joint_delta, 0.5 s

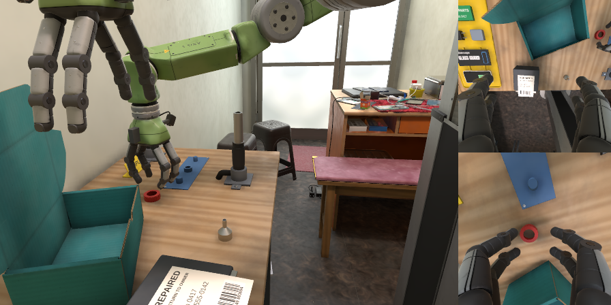R joints -24 21 31 28 151 96 10, 546 9 58, 0 0 -100, -97 26 0, 51, tips 18 -33 147, 18 33 147, -18 33 146, -18 -33 146. L joints 17 -30 94 54 75 -165 148, 432 305 303, 0 0 -100, 0 -100 0, 126, tips 18 74 147, 18 -74 147, -18 -74 147, -18 74 147. Torso joints 842. Base. Camera 209 620 374, 23 -91 -36, -97 -23 -3

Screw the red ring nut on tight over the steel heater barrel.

R499498502501500501500499t500500500i500500500m500500500r500500500 L501497502501501499500500 B512500500
